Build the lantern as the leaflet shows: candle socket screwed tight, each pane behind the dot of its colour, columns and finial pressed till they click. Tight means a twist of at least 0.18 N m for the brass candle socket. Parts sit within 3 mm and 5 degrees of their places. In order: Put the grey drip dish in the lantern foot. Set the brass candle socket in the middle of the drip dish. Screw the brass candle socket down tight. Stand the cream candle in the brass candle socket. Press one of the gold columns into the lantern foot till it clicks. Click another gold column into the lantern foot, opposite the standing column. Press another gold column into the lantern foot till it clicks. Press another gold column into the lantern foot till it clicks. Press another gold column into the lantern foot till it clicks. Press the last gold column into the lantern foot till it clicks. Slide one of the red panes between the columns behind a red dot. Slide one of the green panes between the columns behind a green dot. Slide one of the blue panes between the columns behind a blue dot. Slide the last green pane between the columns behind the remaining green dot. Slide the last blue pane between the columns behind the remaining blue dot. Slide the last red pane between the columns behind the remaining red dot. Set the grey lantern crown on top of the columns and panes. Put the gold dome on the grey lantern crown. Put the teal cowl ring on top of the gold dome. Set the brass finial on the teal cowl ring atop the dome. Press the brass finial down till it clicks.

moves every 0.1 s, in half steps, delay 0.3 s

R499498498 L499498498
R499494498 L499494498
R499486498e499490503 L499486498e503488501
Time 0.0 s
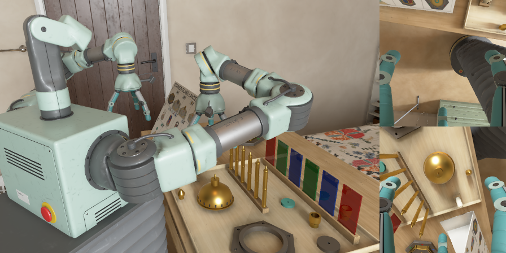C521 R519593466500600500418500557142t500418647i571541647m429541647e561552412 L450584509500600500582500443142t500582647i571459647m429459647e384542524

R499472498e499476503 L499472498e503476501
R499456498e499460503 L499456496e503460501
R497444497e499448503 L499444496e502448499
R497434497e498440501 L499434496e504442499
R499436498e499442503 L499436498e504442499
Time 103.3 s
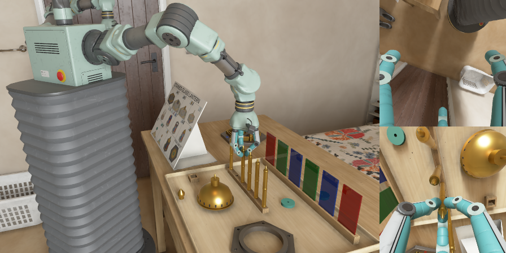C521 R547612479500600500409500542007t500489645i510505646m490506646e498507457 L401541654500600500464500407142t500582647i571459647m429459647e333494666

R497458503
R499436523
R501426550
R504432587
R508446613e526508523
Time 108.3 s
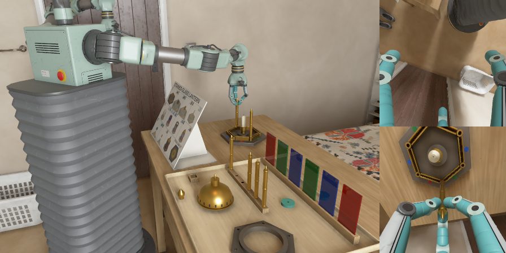C521 R560607610500600501409499542007t500489645i509504646m489506646e520544552 L401541654500600500464500407142t500582647i571459647m429459647e332494666

R496508499
hold
hold
R497502497
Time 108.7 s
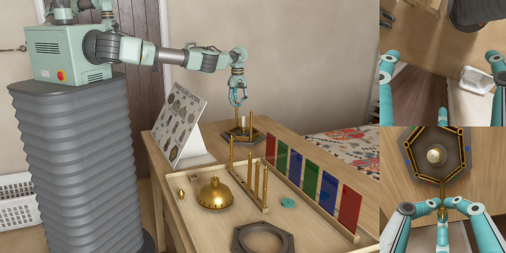C521 R560609610500600501409499542006t500489645i509505646m489506646e519545552 L401541654500600500464500407142t500582647i571459647m429459647e332494666

R497498497
R497496497
R497494497
hold
hold
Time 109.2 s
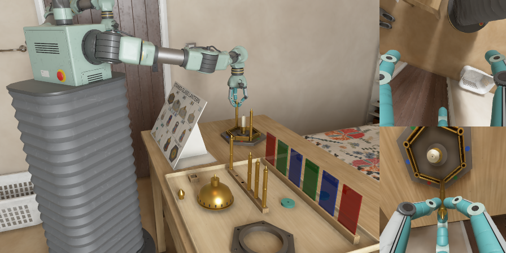C521 R560609610500600501409499542006t500489645i509505645m489506646e519545552 L401541654500600500464500407142t500582647i571459647m429459647e332494666

hold
Rt499518489i475493484
hold
R495492497
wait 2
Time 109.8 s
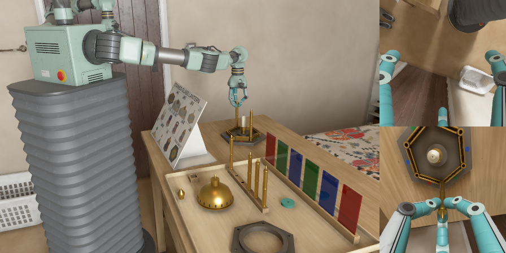C521 R560609610500600501409499542007t500489645i509505646m489506646e519545552 L401541654500600500464500407142t500582647i571459647m429459647e332494666

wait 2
R493494498t500509495i487496493m514491491
Rt500501500i499500500m501500500
Rt500499500i501501500m499501500
R496496499t500498500i502502500m498501500
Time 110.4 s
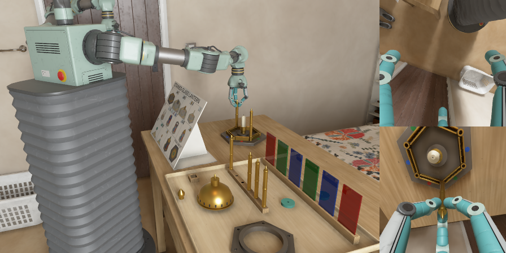C521 R560609610500600501409499542007t500489646i509505646m489506646e519545551 L401541654500600500464500407142t500582647i571459647m429459647e332494666

Rt500497499i503502499m498502499
Rt500494499i506504500m496503499
Rt500494500m496503500
Rt500496501i504503501
